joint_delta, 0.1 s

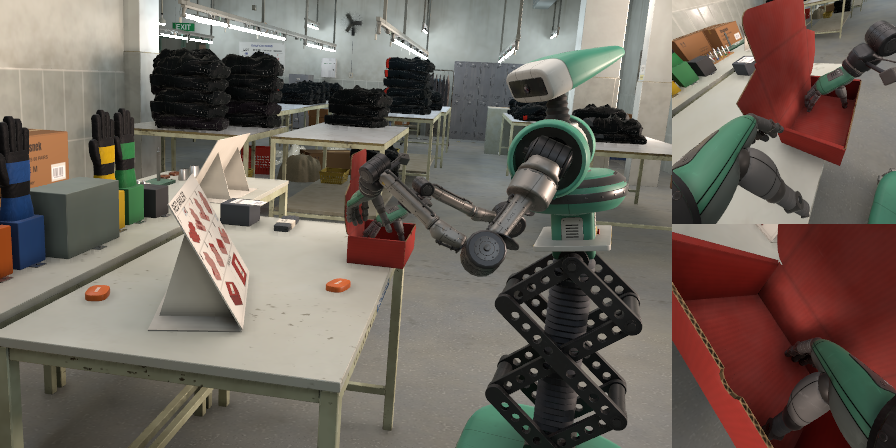R joints 33 13 -36 103 18 -76 5, 525 -9 794, 7 -5 -100, 83 56 3, 96, tips 14 -13 122, 21 106 124, 3 106 125, -13 107 122, -28 104 102. L joints 28 35 7 106 75 -96 -7, 476 246 924, -21 -36 -91, -82 57 -3, 96, tips 15 12 123, 21 -106 124, 4 -106 125, -13 -107 122, -28 -104 102. Torso joints 217. Base. Camera -86 1941 1305, 36 -91 -21, -92 -38 5

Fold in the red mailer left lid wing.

R498501498488504505494500t501501500i500501501m501501501r500500500l500500500 L498494528468524492541500t500500500i500500500m500500500r500501500l500500500 B500500500
